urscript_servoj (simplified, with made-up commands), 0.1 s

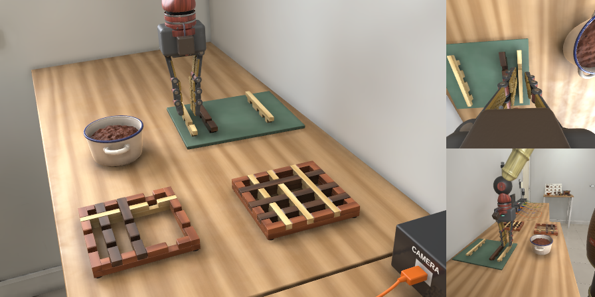R joints 1 32 37 77 0 34 107, 644 -8 65, -1 -1 -100, -95 30 1, 20. Torso joints 362. Base. Camera 146 -952 524, 46 75 -47, 84 -55 -5
servoj([0.0134, 0.5633, 0.6393, 1.3413, -0.0077, 0.6014, 1.8727])
rq_move(216)
set_torso([0.362])
set_base([0.000, 0.000, 0.0000])

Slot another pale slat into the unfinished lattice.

servoj([0.0144, 0.5649, 0.6426, 1.3415, -0.0003, 0.5908, 1.8661])
set_base([0.000, 0.000, 0.0002])
